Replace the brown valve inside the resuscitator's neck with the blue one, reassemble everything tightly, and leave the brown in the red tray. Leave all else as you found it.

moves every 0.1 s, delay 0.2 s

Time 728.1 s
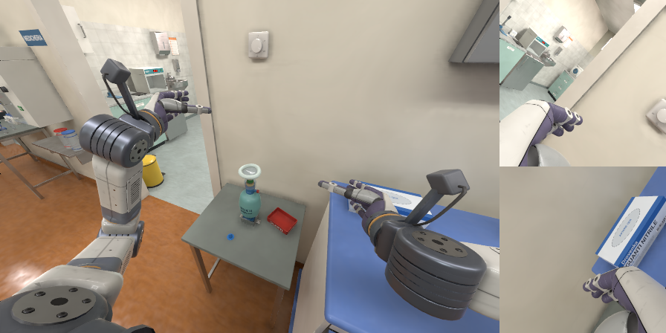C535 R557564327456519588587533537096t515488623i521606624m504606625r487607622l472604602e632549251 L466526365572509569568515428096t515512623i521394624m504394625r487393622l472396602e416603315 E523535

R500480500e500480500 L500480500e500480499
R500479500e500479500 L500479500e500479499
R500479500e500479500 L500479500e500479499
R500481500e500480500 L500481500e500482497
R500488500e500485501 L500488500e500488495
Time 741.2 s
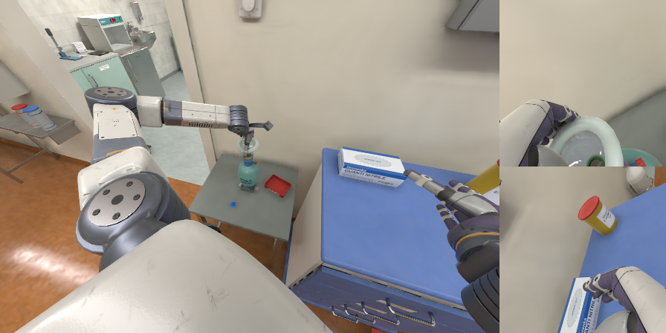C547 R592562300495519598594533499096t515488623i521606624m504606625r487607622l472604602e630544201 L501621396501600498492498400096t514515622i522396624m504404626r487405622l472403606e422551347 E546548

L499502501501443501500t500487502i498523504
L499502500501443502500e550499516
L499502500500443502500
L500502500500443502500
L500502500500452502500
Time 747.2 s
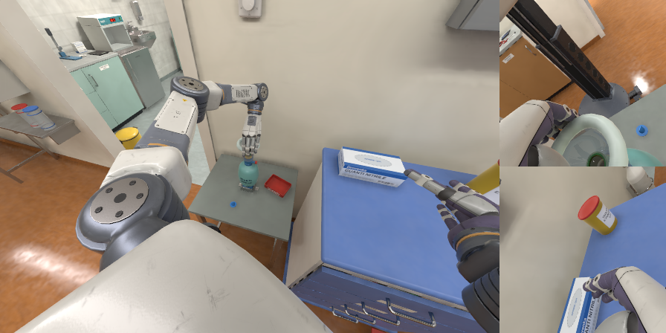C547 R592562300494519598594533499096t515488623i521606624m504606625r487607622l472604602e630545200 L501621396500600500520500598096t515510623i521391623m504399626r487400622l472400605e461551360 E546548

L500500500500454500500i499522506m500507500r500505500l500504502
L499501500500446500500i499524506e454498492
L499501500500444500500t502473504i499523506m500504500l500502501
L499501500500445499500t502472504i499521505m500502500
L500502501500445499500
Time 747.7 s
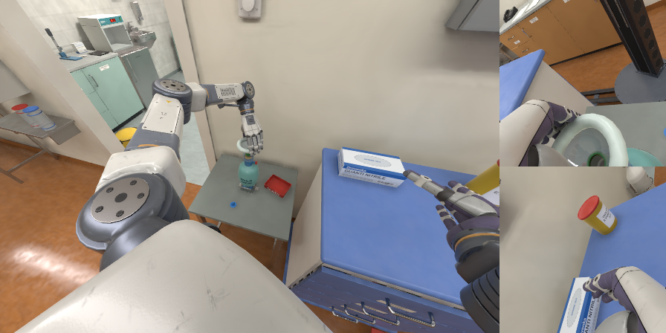C547 R592563300494519598594533499096t515488623i521606624m504606625r487607622l472604602e630545200 L501621396499600500457499590096t514509624i522391623m504404626r487403622l472403606e448551358 E546548

L500502501500444500500
L499502500501445500500
L499502500501451500500
L499502500501458500500
L500503501501461500500
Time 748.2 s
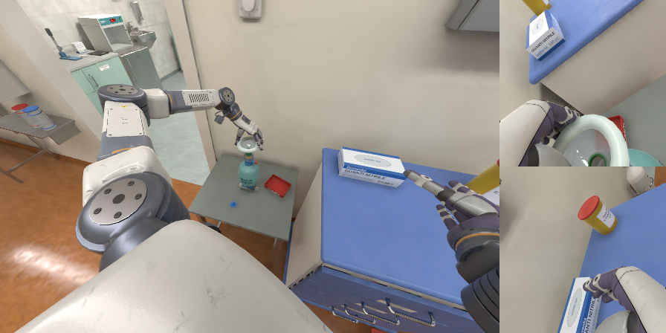C547 R592562300494519598594533499096t515488623i521606624m504606625r487607622l472604602e630545200 L501621396499600499401499514096t514510624i523391623m504405626r487404622l472403606e423551348 E546548

L500503501501463500500t503471504i497522506
L500503500500465500500
L500503500500466501500
L500502501500464501500
L500502501500462501500
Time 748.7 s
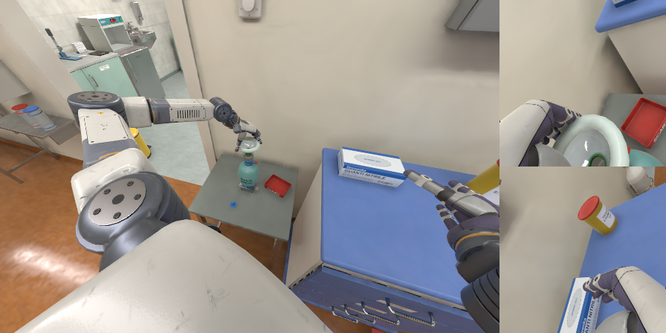C547 R592562300494519598594533499096t515488623i521606624m504606625r487607622l472604602e630545201 L501621396500600500415500447096t514510624i522392623m504405626r487404622l472403606e414552341 E546548

L500502501500461501500
L500502501500456501500
Re499500500 L500502501500450501500e529495521
L500503500500447501500
Re500500499 L499502501500445502500e546491526
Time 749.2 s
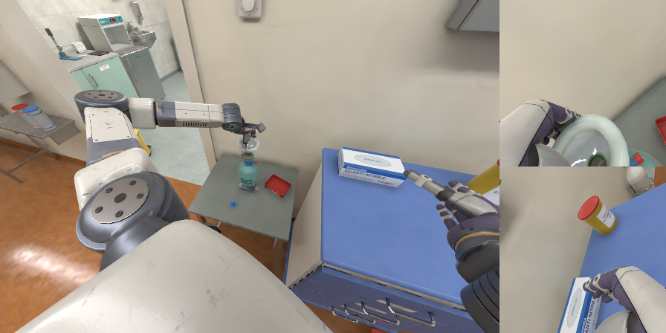C547 R592562300495519598594533499096t515488623i521606624m504606625r487607622l472604602e630545201 L501621396501600499469499405096t515510624i521392623m504405626r487404622l472403606e417552344 E546548

L499503501500445502500
L499502501500444502500
L500503500499444501500e550499517
L500503500499444501500
L499502500499444501500
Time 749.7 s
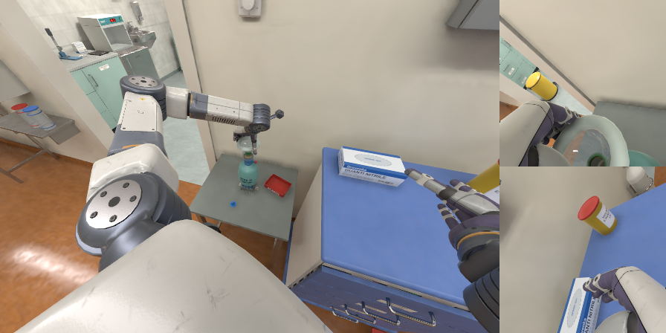C547 R592562300495519598594533499096t515488623i521606624m504606625r487607622l472604602e630544201 L501620396501600501560500420096t515510624i521392623m504405626r487404622l472403606e438548356 E546548

L500503500499447501500e535506506
L500503500499465501500
L500502501499485500500
hold
hold
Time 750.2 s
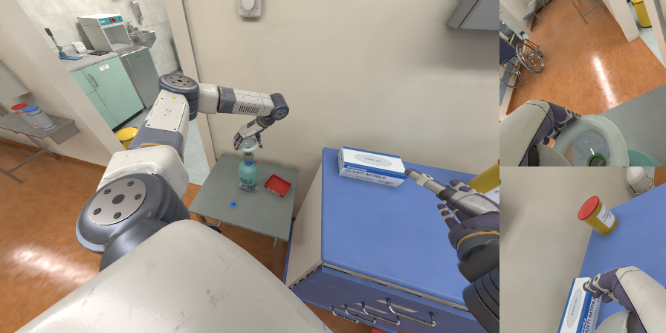C547 R592562300495519598594533499096t515488623i521606624m504606625r487607622l472604602e630544201 L501620396500600501600500496096t514510624i521392623m504405626r487404622l472403606e456550360 E546548

hold
L500503500499501500500t501485503i499511503
L500503500499503500500t500499500i500501500m500501500
L500502501500504500500t500502499i500498499m500498500r500498500l500498499
L500502501500505500500t500503498i500497498m500495500r500495500l500497498
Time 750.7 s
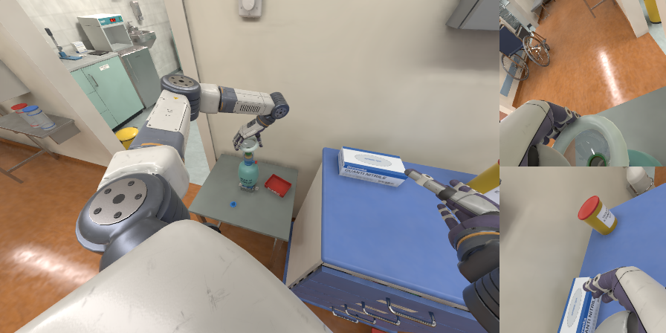C547 R592562300494519598594533499096t515488623i521606624m504606625r487607622l472604602e630544201 L501620396500600500600500499096t514510624i521392623m503405626r487404622l472403606e457550360 E546548

L501502500500511500500t500507496i500492495m500485498r500486498l500490495
L501501500499520499500t504518489i501483487m500476491r500477491l499480486
L501500500499534499500t499518489i501485487m500481491l499481487
L500500500500547500500t498507495i501491491m501487492e471494494
L499500500501553500500t498499500i500500499r500495497l499494495
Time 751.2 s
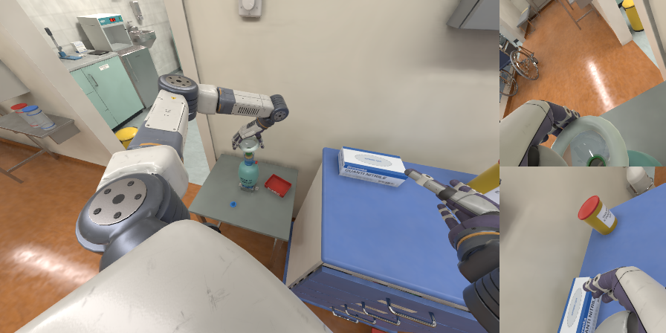C548 R592562300494519598594533499096t515488623i521606624m504606625r487607622l472604602e630544200 L501621396500600500598500482096t515520619i521385620m503391624r487391620l472396602e454549359 E546548

L499500500500555500500i500503503
L499500500500556500500l500499499
L500500500500555500500t501500500i500502502
L500500500500555499500
L500500500500554499500
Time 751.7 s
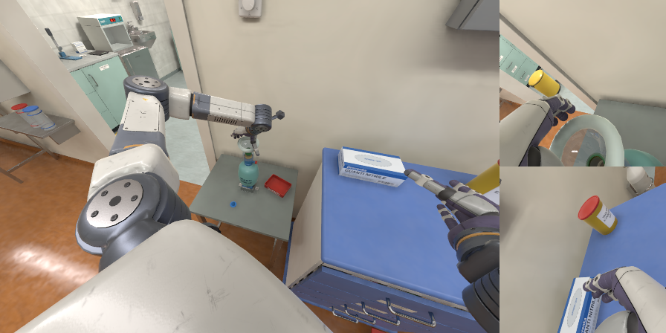C547 R592562300494519598594533499096t515488623i521606624m504606625r487607622l472604602e630544200 L501621396500600500545500411096t514527614i521379614m504379616r487378613l471382592e435549354 E546548

L499499500500550499500
L499499500500545499500
L499500501500541499500
L500501501500537499500
L500500502500534499500
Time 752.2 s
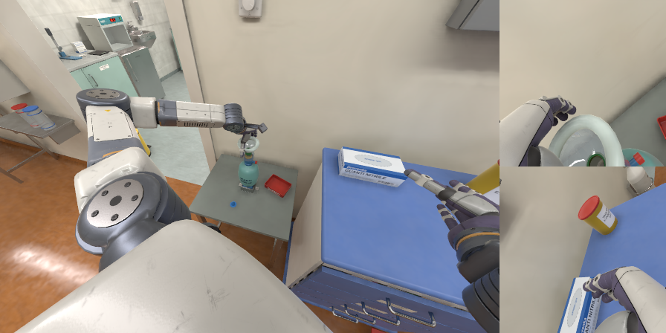C547 R592562300494519598594533499096t515488623i521606624m504606625r487607622l472604602e630544200 L501621395499600500456499410096t515527614i521379615m504378616r487378612l471382592e416551343 E546548

L499500502500534500500
L499500501500535500500
L500500500500535500500
L500500500500535500500
L501500500500538500500
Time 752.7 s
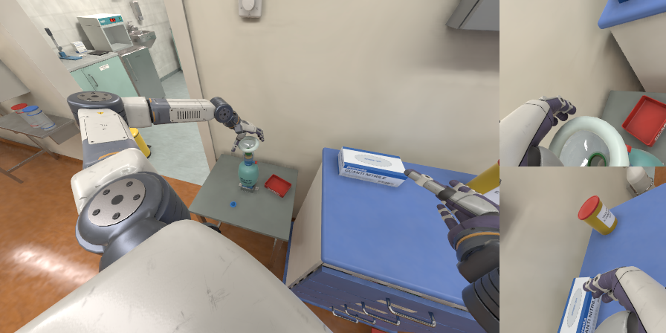C547 R592562300494519598594533499096t515488623i521606624m504606625r487607622l472604602e630544200 L501621396499600500411499455096t515527614i521379615m504378616r487378612l471382592e414551341 E546548

L501500500500542499500
Re500500499 L501500500500547499500e533497521
L501500500500551500500
L501498501500554500500
L501500500500556500500
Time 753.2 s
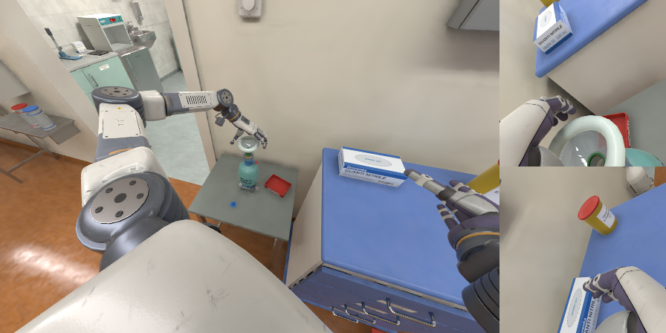C547 R592562300495519598594533499096t515488623i521606624m504606625r487607622l472604602e630544200 L501621395500600500403500524096t515527614i521379615m504378616r487378612l471382592e425551349 E546548

L500501500500556500500e554502519
L500501500500556501500
L500500500500555502500e550497510
L500500499500555501500
L500500500500544501500
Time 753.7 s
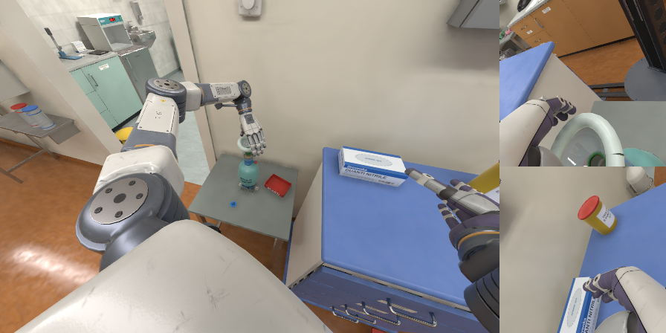C548 R592561300495519598594533499096t515488623i521606624m504606625r487607622l472604602e630544200 L501620396501600500466500594096t515527614i521379615m504378616r487378612l472382592e450551358 E546548

L499501500501522501500
L499500501501507501500
hold
hold
L500501500500499501500t500497502i500505504m500506504r500507505l500506505
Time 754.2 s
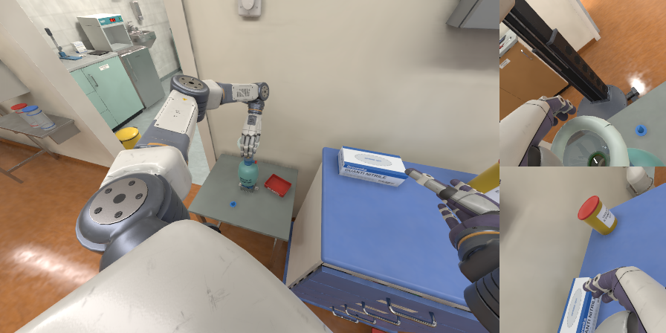C547 R592562300494519598594533499096t515488623i521606624m504606625r487607622l472604602e630544200 L501620396501600500525500597096t515527614i521379615m504378616r487378612l471382592e462551360 E546548

L500501500500498501500t500488507i500511508m500512508r500513508l500511509
L500500500500498500500i500512508m500512508r500513508l500511509
L500500500500498500500t500490505i500514507m500512506r500513505l501510507
L500500500500498500500t500495502i500516504m500513502r500513502l501511507
L500500500500498500500t500503499i500502501m500512501r500512501l501510505
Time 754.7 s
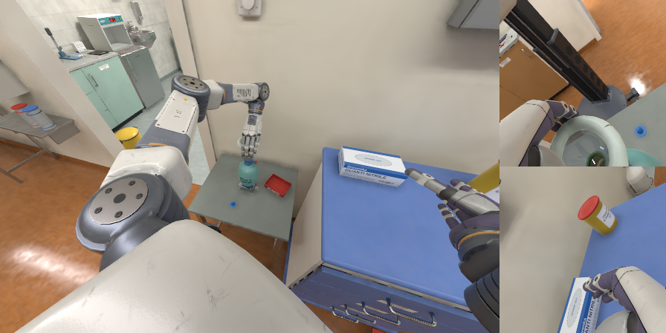C548 R592562300494519598594533499096t515488623i521606624m504606625r487607622l472604602e630544200 L501620396500600500523500597096t515519619i521388621m504388623r487389619l471391599e462551360 E546548

L500501500500498500500t501509495m500511501r500505500l500507504
L500501501500497500500t501493502i499503502m500502501r500501500l500501500
L500500501500491500500t500482504i499513504m500502500e495497500
L500499500501481500500t500472506i499517504m500503500l500498499
L500500500501466500500t501477505i499517504
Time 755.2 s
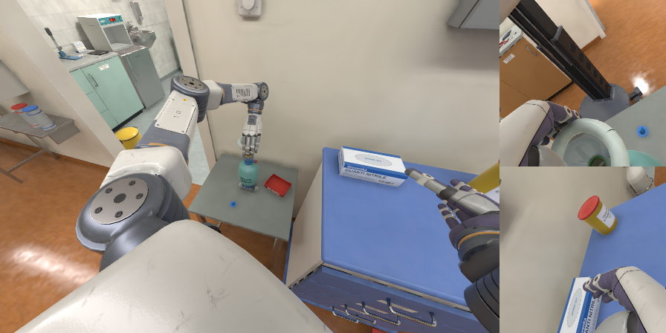C547 R592562300494519598594533499096t515488623i521606624m504606625r487607622l472604602e630544200 L501620396500600499520501598096t515521618i522392624m505404626r487402622l472404606e462551360 E546548

L499500500500453499500t502481504i499519505m500505501e463500496
L499500500499447499500m500507501
L499500499499445499500t500484502i498521505
Re500499500 L499501499499445499500i498519505e447498483
L499501500499444499500
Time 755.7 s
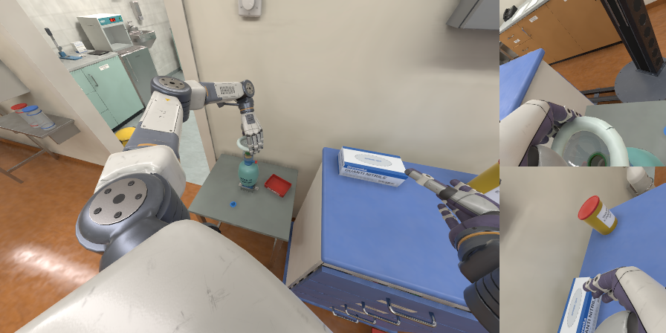C547 R592562300494519598594533499096t515488623i521606624m504606625r487607622l472604602e630544200 L501620396499600501457499590096t516513622i522391623m504402626r487402622l472402605e448550358 E546548

L500501500500444499500
L500501500500446499500t498485502i499521506
L500501500500452498500
L501501500500458498500
L501502500500462498500
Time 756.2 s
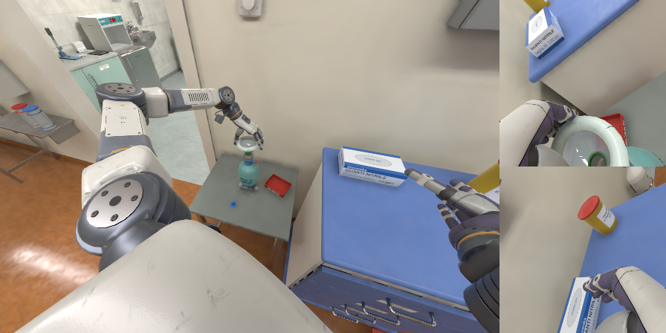C547 R592562300494519598594533499096t515488623i521606624m504606625r487607622l472604602e630544200 L501620396498600500401498513096t517512623i522391623m504402626r487402622l472402605e423550348 E546548

L501502500500464499500t497485502i498521506
L501502500500466499500
L501502500501466499500
L500502501501464499500
L500502501502463499500
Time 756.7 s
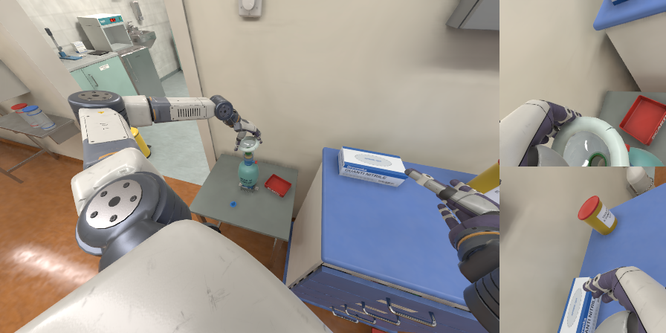C547 R592562300494519598594533499096t515488623i521606624m504606625r487607622l472604602e630544200 L501620396498600499415498447096t515514622i522390623m504402626r487402622l472402605e414551341 E546548

L500502502502460499500t499485502
L500502502502455500500e517496514
L500502502502450500500
Re500500499 L500502502502447500500e538492524
L500502502502445501500t499486502i498523506
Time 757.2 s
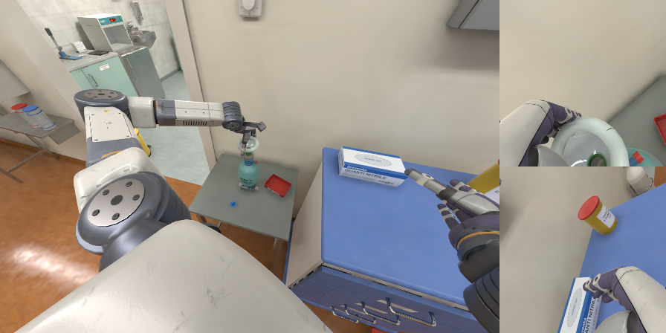C547 R592562300495519598594533499096t515488623i521606624m504606625r487607622l472604602e630544201 L501620395500600498468498405096t515514622i522390623m504402626r487402622l472402605e418551344 E546548

L499502502502444502500
L500502501501444502500
L499502501501444502500e549499517
L499502501501444503500
L499502501500444503500t500487502i498524506
